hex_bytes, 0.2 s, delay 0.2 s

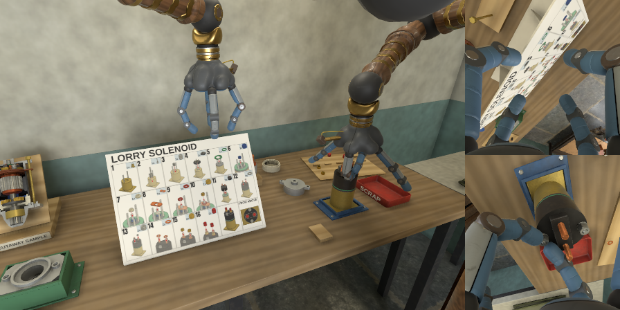R 368 430 726, 9 99 9, 67 -13 74, 9, tips 0 -13 163, 140 0 163, 0 16 163, -145 0 158. L -63 250 713, 0 100 0, 99 0 16, 83, tips 0 51 179, 52 0 179, 0 -51 178, -52 0 179. Base. Camera 569, -1 43 90, 100 3 0

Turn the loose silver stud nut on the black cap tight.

7FD7F98059397EFC93FFF8008327D779D80084F8017AC7C284C80083580080080080080080092D800800800800800800800800800800800800800800800
